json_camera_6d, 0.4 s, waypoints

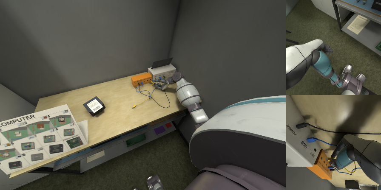R 112 -123 959, -91 -24 34, 5 75 66, 0, tips 22 42 153, 24 69 155, 9 56 79. L -233 668 539, 47 52 71, 88 -36 -32, 119, tips 21 14 152, 30 -130 154, 6 -130 154. Base. Head -31 49. Camera 1496, 0 -66 -76
{"right": {"position": [0.112, -0.123, 0.959], "rotation": [0.413, -0.617, 0.670, 0.047, 0.749, 0.661], "gripper": 0.000, "thumb": [0.022, 0.042, 0.153], "index": [0.024, 0.069, 0.155], "middle": [0.009, 0.056, 0.079]}, "left": {"position": [-0.233, 0.668, 0.539], "rotation": [-0.087, -0.774, 0.627, 0.878, -0.357, -0.318], "gripper": 0.119, "thumb": [0.021, 0.014, 0.152], "index": [0.030, -0.130, 0.154], "middle": [0.006, -0.130, 0.154]}, "base": [0.000, 0.000, 0.000], "head": [-0.535, 0.856]}

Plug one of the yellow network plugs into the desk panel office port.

{"right": {"position": [0.112, -0.123, 0.962], "rotation": [0.429, -0.600, 0.675, 0.044, 0.761, 0.648], "gripper": 0.000, "thumb": [0.022, 0.049, 0.152], "index": [0.025, 0.062, 0.153], "middle": [0.009, 0.056, 0.079]}, "left": {"position": [-0.233, 0.668, 0.539], "rotation": [-0.087, -0.774, 0.627, 0.878, -0.357, -0.318], "gripper": 0.119, "thumb": [0.021, 0.013, 0.152], "index": [0.030, -0.130, 0.154], "middle": [0.006, -0.130, 0.154]}, "base": [0.000, 0.000, 0.000], "head": [-0.535, 0.856]}
